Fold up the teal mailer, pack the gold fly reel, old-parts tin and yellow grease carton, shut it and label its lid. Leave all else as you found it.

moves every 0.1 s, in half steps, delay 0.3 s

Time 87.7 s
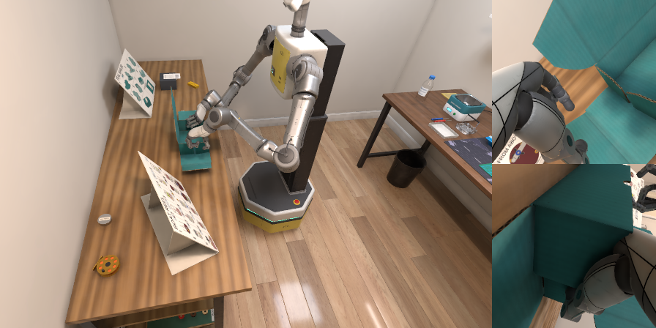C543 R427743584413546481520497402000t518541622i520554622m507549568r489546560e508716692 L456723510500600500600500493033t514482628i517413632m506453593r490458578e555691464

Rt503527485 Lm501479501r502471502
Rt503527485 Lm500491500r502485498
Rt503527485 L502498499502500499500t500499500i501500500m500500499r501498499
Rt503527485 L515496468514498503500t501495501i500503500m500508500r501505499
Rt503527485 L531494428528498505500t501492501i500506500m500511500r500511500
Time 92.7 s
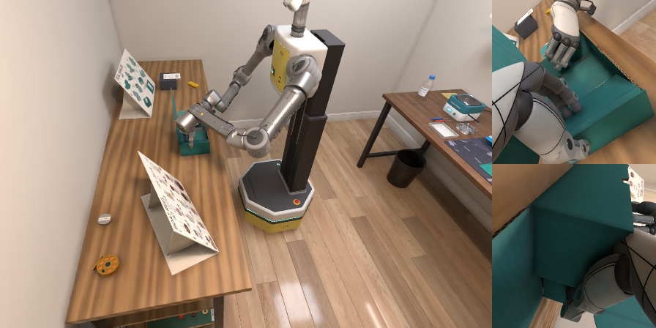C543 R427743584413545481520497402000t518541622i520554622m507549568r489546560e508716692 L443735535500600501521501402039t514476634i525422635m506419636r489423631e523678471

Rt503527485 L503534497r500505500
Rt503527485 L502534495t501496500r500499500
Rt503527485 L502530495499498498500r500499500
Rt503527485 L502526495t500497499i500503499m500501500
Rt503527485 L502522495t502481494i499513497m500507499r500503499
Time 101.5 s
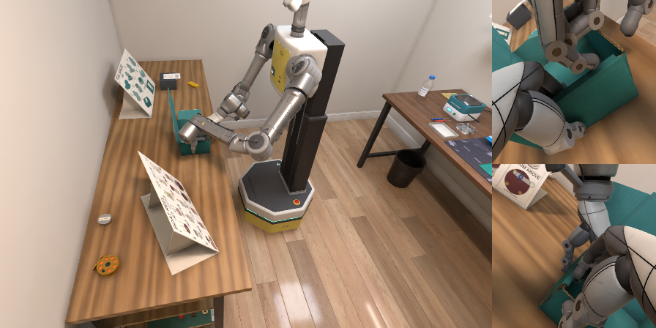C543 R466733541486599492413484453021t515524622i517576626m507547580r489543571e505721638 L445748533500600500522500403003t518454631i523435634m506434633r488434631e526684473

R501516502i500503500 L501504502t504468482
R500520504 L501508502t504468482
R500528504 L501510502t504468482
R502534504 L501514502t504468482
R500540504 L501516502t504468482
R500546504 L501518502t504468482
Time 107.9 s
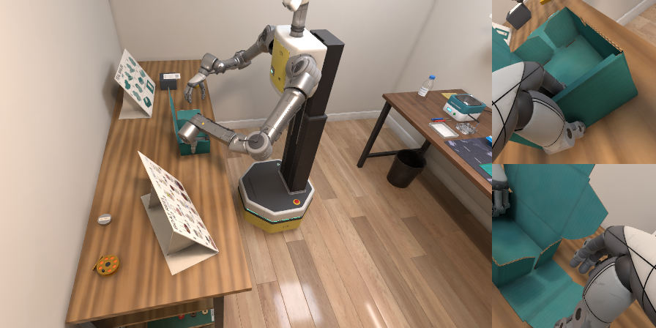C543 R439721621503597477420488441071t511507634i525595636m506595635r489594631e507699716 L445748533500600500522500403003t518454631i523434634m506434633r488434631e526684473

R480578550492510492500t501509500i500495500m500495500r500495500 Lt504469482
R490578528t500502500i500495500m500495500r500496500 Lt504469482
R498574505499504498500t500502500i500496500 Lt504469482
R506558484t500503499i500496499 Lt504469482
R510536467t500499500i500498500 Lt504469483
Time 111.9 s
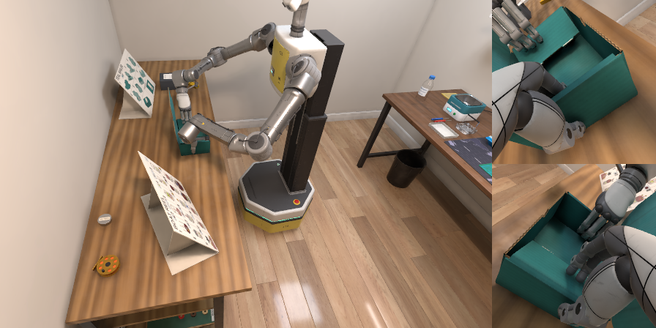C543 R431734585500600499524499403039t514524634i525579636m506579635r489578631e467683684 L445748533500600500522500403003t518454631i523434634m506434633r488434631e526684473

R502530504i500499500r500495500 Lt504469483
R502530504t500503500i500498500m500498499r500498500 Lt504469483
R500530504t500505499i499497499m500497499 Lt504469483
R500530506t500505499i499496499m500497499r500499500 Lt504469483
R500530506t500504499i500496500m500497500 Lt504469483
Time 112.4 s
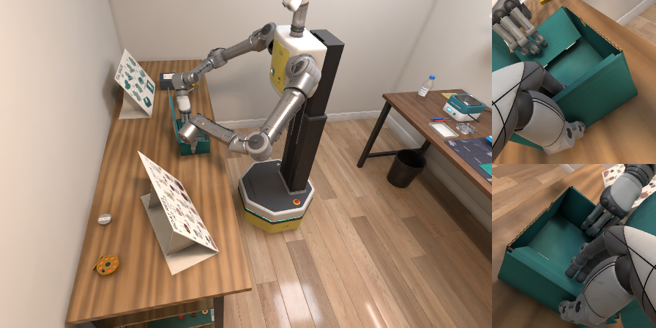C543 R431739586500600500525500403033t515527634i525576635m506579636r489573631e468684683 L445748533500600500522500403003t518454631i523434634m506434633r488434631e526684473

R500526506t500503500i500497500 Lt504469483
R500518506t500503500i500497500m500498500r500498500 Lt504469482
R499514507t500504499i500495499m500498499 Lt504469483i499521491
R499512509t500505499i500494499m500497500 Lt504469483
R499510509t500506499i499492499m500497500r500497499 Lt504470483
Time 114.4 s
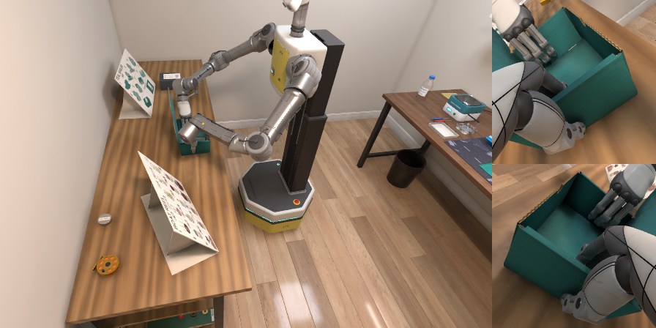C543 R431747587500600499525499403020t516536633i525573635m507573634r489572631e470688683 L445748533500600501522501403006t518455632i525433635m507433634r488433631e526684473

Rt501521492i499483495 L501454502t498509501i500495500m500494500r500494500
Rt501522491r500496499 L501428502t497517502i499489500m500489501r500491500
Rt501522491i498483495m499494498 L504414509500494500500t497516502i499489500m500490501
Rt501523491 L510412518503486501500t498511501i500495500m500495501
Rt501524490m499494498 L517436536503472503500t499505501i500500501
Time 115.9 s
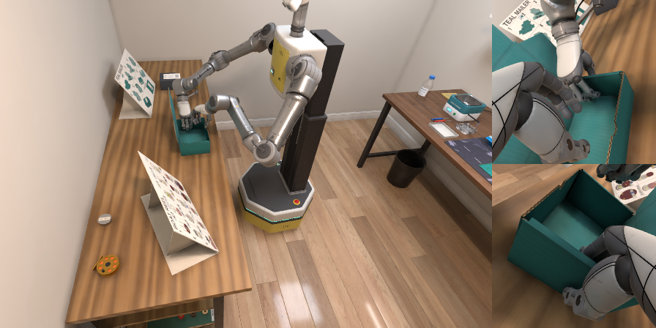C543 R431748588500600500524500403003t518544631i526563634m507564633r489565630e470688683 L456721561490599506582512445038t514476634i525423635m507422635r488422631e536699478

Rt501531484 L487516588498450501500
Rt501530484r500497499 L489526572498462501500
Rt501530484i497478490 L493536551498474501500
Rt500530484r500496499 L497528525
Rt500530484 L501512508500496500500
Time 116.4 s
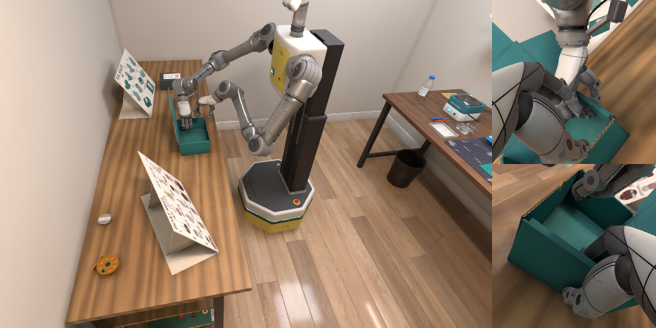C543 R431748588500600500524500403003t518544631i524563634m506564634r489565630e470688683 L455723584486599502598514490038t514476634i525423635m507422635r488422631e531716512

Rt500530484i504477490 L502502499
Rt500530484
Rt499530484
Rt499530484
Rt498530484 L501498497
Rt498530484r500496499 L502498495
Rt498530484
Rt497530484i503477489
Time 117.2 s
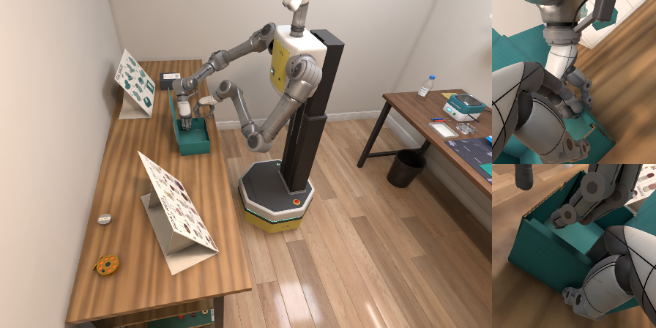C543 R431748588500600500525500403003t518544631i518563634m505564633r489564630e470688683 L454728589486599500599514498038t514476634i525423635m507422635r488422631e531719522

Rt497530484
Rt496529485i501478490m500492497r500495498
Rt496530484i495482492 L502500499
Rt496531484i493485494 L502506499e497498493
Rt497531484i492486494m500493497 L504512498
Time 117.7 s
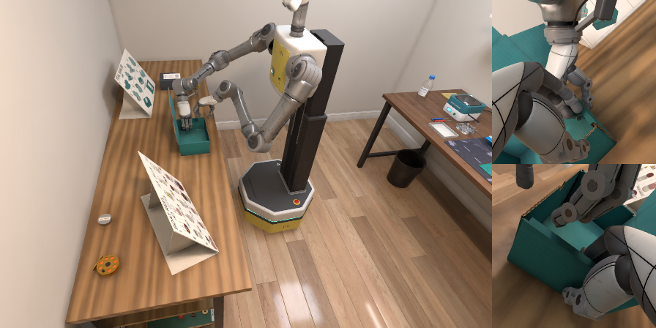C543 R431748588500600500525500403003t518544631i527563634m506564633r489564630e470688683 L454728588486599500599514498038t514476634i525423635m507422635r488422631e531719522

Rt496530484i495482492 L502512499
Rt496530485 L502512499
Rt496530485i497481492 L502510499
Rt496530485i498480491 L501508497
Rt496530485i497481492
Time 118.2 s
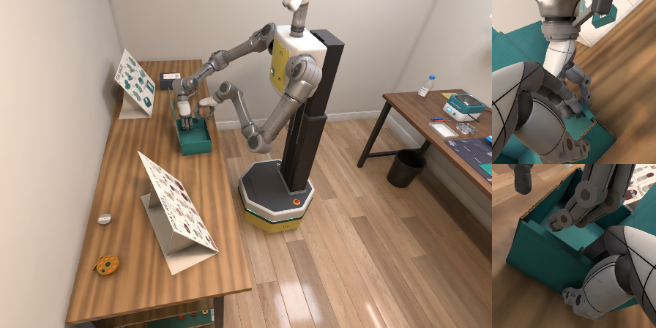C543 R431748588500600500525500403003t518544631i525563634m506564634r489564630e470688683 L454730588486599500599514498038t514476634i525423635m507422635r488422631e532719521

Rt495530485i495482492
Rt495530485 L502506499i500499501
Rt495530485i497481492
Rt495530485i497481491 L502508499
R502508499t495530485m500493497 L503516497
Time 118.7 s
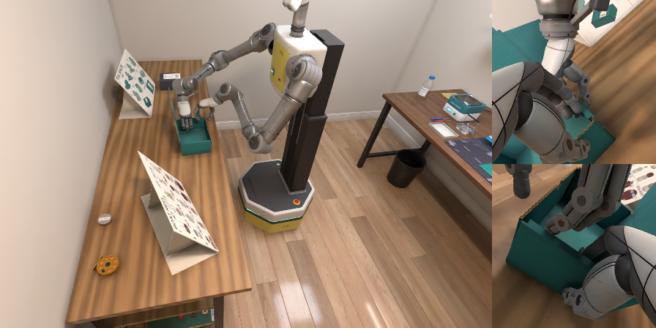C543 R431748588500600500525500403003t518543631i525563634m506564634r489564630e470688683 L454731588485599501599515498037t514476634i525423635m507422635r488422631e533720520

R502512499t495530485 L503524497
R502514499t494529485i499480491 L503530497
R502518499t494529485 L500536496i500499501
R502518499t494529485i498481491r500494497 L500542496
R504518500t494529486i495483493 L502544495
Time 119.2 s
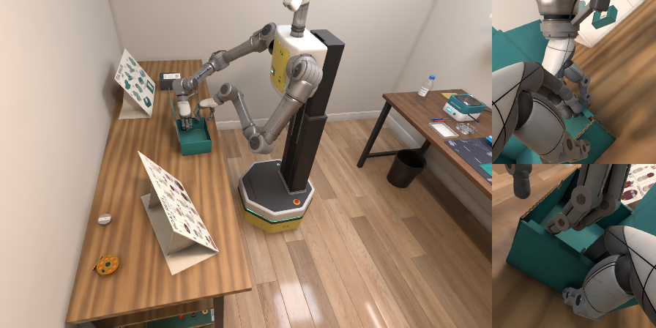C543 R431748588500600500525500403003t518543631i523563634m507564634r489564630e470688683 L454731588484599501599516498038t514476634i525423635m507422635r488422631e533720520

Rt504533483i494481492m499492497r500497499
R497502499500500500500t504533482i495481491 L496502500500500500500t500501500i500498502m500499500r500498500
Rt504532483i497480491 L496500500499500498500
Rt504532483m500491496
Rt503531483i500478490
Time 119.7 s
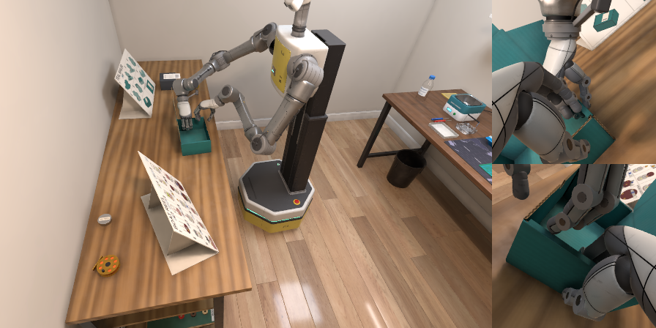C543 R431749588499600500524500403003t518543631i524562634m507564634r489564630e470689682 L454732588481598503598519498038t514476634i525422634m507422635r488422631e535721519

Rt503531483 Li500499500
Rt502524488i499483493m499493497r500497499 L502500499498500496500
Rt501509497i499494498m500498499r500499500 L499490498496500491500i500501499
Rt500499500i499500500m500501500r500501500 L497476493495502487500
R503500501i500501500 L499460483496504491500
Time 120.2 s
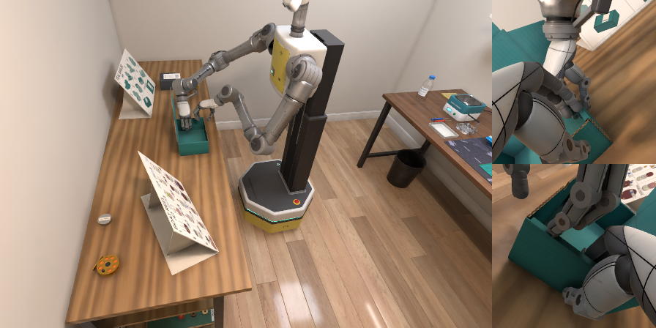C543 R430749588499600499524500403003t518544631i523563635m507564634r489564630e470689683 L454732588481598503598519498040t514477634i525420636m507421635r488420631e535721520

R502498499m500501500r500501500 L505450465498506496500
R502488499t500499500i500501500r500501500 L513458438500510500500e503482440
R504474498t500498500i499502500m500503500r500503500 L519474416500514500500e524482412
R503454497t498490501i500507500m500507500r500507500 L519482405500516500500e536480405
R502436499t497484502i501511500m500510501r500511501 L519482405500518500500e540478405
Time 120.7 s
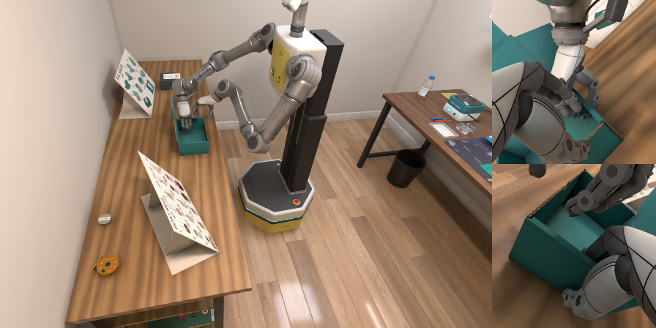C543 R430749588500600500524500403007t517542632i522565635m507566634r489565630e470689683 L453725584488599500599512495040t514477634i525421635m507421635r488420631e530718519

R503428501i502510500m500509501r500509501 L519480405500518500500e542472404
R504428505i502505500m500505501 L519482405500516500500e547464404
R509430520 L519482405500516500500e550458407
R512434538 L519482405500516500500
R516442554t500499500 L519482407500516500500
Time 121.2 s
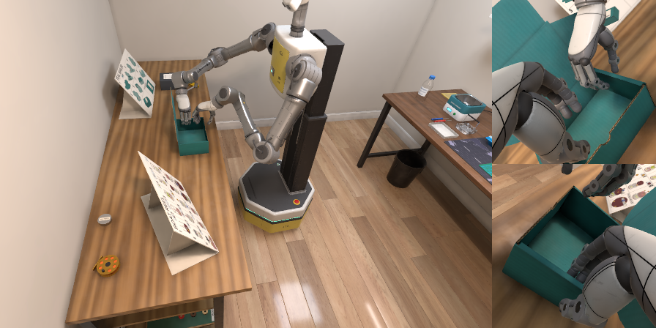C543 R430736588499600500524500403032t515527634i523576635m507576635r489576631e468683686 L458719560487599502597513480040t514477634i525421635m507421635r488420631e540712493

R518450558 L515482413500516500500
R514470538 L511488448
L503494481
hold
hold
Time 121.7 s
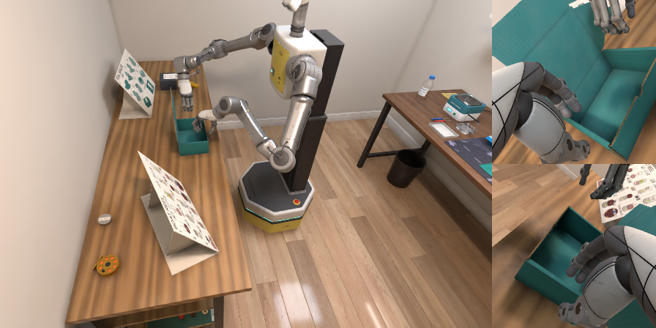C543 R433719598499600499524500403037t514524634i524578635m507577635r489578631e469675697 L462714534488599504593513465040t514477634i525421635m507421635r488420631e555699470

hold
hold
L505500502
R503498501 L506500504
hold
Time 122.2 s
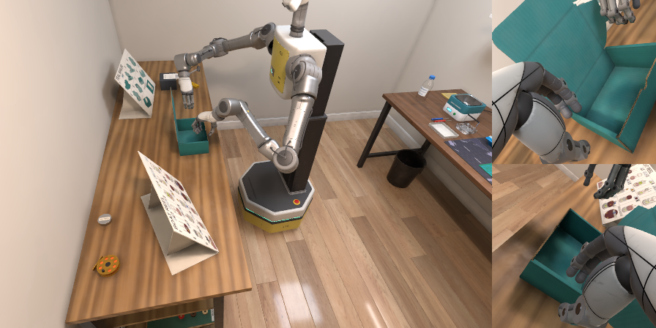C543 R434718600499600500524500403037t514524634i524578635m507577635r489578631e469674699 L462713532488599504592513464040t514477634i525421635m507421635r488420631e556697468

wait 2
Lt500501501i500498501
Lt499508501i501490502m500495501r500506498
Lt497519502i501481502m500484502r500521486
Lt496527499i501473499m500473501r500533465
Lt496524497i500481498m500473499r500528451
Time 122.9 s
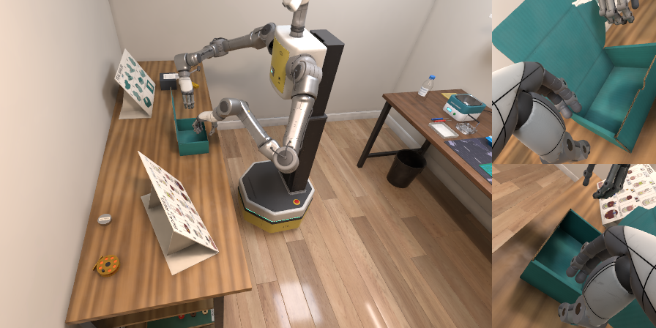C543 R434718600499600500524500403037t514524634i524578635m507577635r489578631e469674699 L463714532488599504592513464041t514477634i525420636m507421635r488420631e556697468

Li500487497r501514461
hold
Lr501501493
Lt500501500i500499500r500499495
hold
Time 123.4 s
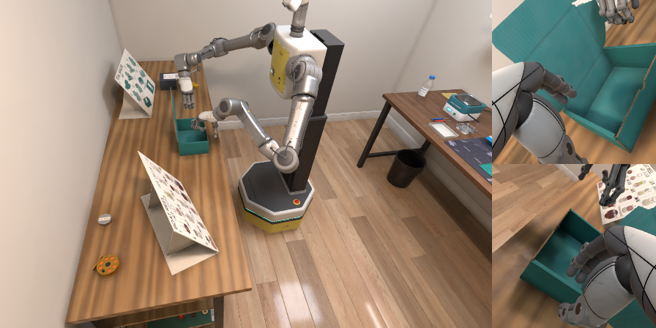C543 R434718600499600500524500403037t514524634i524578635m507577635r489578631e469674699 L463714532488599504592513464102t509508633i526391635m507389636r488457581e556697468

Lr500499498
Rt500499501i501502501
Rt498492502i501510503m500506501r499495498
Rt497480502i501520503m500517502r499476484
Rt495472499i500528499m500528500r500465461
Rt496475497i500521497m500527499r501475451
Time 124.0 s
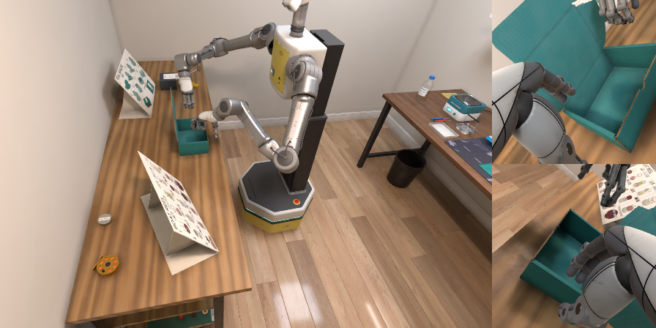C543 R434718600499600500524500403037t514524634i525578635m507577635r489578631e469674699 L463714532488599504592513464104t509510633i526387635m507388635r489457572e556697468

Ri500513497m500518498r501492460
hold
Rr500501492
hold
R501498502
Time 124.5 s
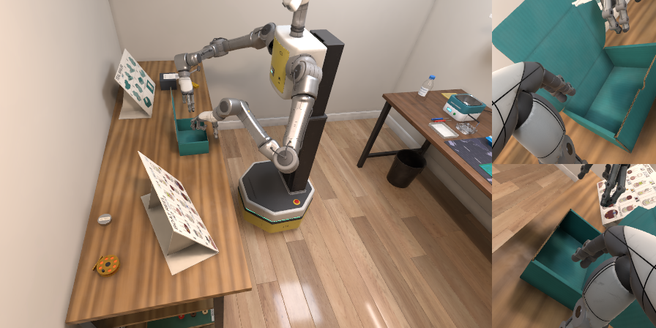C543 R434718600499600500524500403102t509492633i525610636m507610636r489543579e469674699 L463714532488599504592513464104t509510633i526387635m507388635r489457572e556697468

R498494510502502499500
R489490524504506500500e495472513
R480484541507510501500e496454526
R473478559510514502500e498440536
R467470577512520502500e502424545
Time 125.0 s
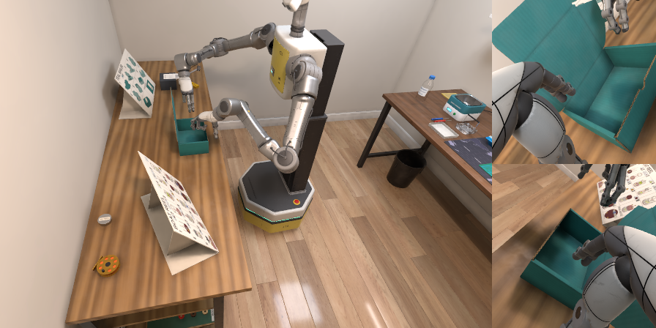C543 R433717601500600500524500403103t509490633i526612635m507613635r489544571e469673699 L463714532488599504592513464104t509510633i526387635m507388635r489457572e556697468

R462462594513526501500e506410550
R459450608513530501500e517402556
R458440622512536503500e529394559
R461430634510540504500e543386562
R467422642508544503500e558386560
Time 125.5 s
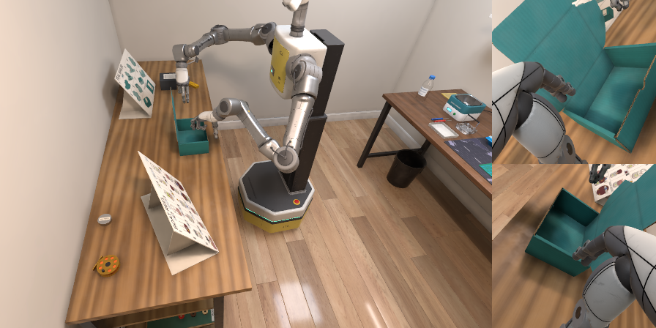C543 R425711619499600510508510401103t509490633i526612635m507613635r489544571e470655711 L463714532488599504592513464104t509510633i526387635m507388635r489457572e556697468

R476418645506548504500e572396558
R486414647502552504500e583406554
R499414642498552505500e591412546
R510418637494550507500e598426541
R518424625490548507500e597444535
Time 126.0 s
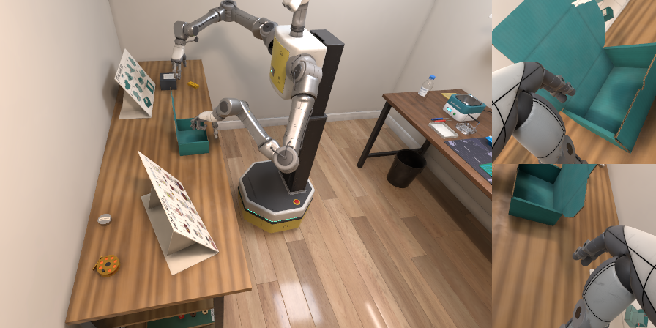C543 R415692656502598518469518407103t509490633i526612635m507613635r489544571e485624728 L463714533488599504592513464104t509510633i526387635m507388635r489457572e556697468

R523432612490544507500e591458527
R526444598490538507500e583470522
R526454578489532505500
R525466559491526504500
R519476540493518503500
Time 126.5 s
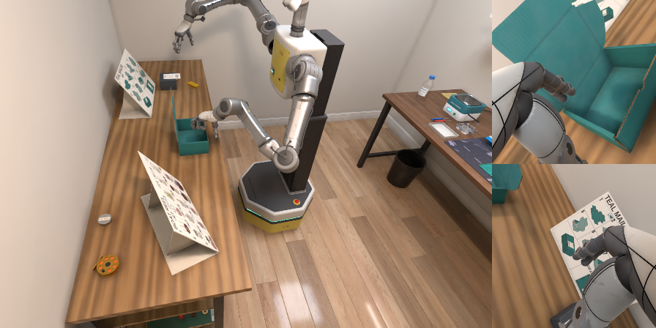C543 R417671692503600509429508430103t509490633i526612635m507613635r489544571e512605740 L463713533488599504592513464104t509510633i526387635m507388635r489457572e556697468

R511486521496510502500
R505492507
hold
R502498499
L502498499
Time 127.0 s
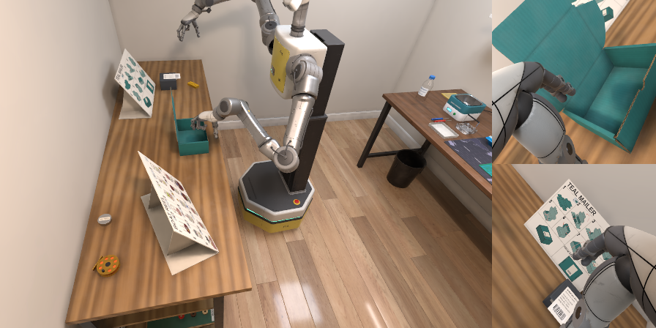C543 R422663706500600500415500447103t509490633i526612635m507613635r489544571e527601742 L463713533488599504592513464104t509510633i526387635m507388635r489457572e556697468

L502498499500502500500
L501500497499502498500
L500502494497506497500e488480488
L496504486491512495500e480460474
L492504475486516493500e473438461
